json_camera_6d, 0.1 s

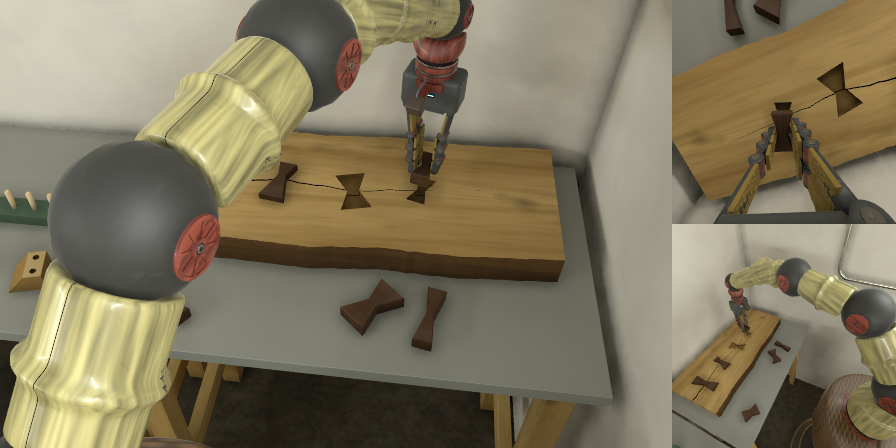R 154 -110 1137, 1 69 72, -91 -29 29, 23. Base. Camera 1692, -2 -69 -73
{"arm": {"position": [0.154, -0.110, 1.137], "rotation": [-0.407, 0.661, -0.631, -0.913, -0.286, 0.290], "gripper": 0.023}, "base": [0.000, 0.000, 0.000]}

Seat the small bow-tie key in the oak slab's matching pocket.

{"arm": {"position": [0.155, -0.109, 1.140], "rotation": [-0.405, 0.666, -0.626, -0.914, -0.283, 0.290], "gripper": 0.000}, "base": [0.000, 0.000, 0.000]}
